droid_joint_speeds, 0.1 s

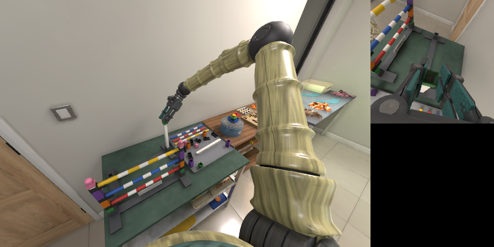R joints 138 34 13 91 11 -62 68, 776 -272 311, -8 70 -71, 99 11 0, 26. Torso joints 678. Base. Camera 125 -45 744, 71 -42 -57, -51 -86 0

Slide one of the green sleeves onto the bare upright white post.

[-0.22, 0.02, 0.03, 0.03, 0.01, 0.18, -0.15, 0.82, 0.000, 0.000, 0.000, 0.00]
